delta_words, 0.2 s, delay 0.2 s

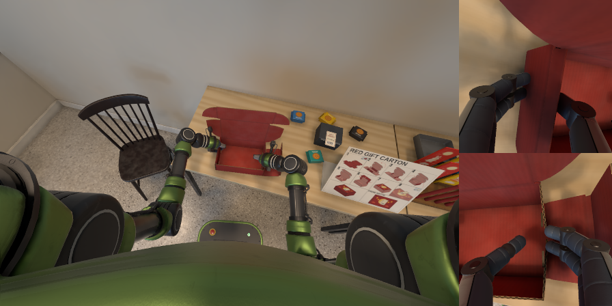R 171 807 381, -2 84 54, 99 7 -8, 25, tips 0 -21 146, 12 20 146, -12 20 147. L -53 856 453, 32 92 23, 95 -31 -8, 8, tips 0 9 147, 12 -14 147, -12 -18 148. Base. Camera 1700, 0 90 45, 100 0 0

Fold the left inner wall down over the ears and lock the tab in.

R left 53 up 23 near 8 tipnear 13 ccw 4 tipleft 13 open 1t500500500i500501500m500500500 L right 0 tipaway 0 close 8t500487495i500507497m500512496 B500500500
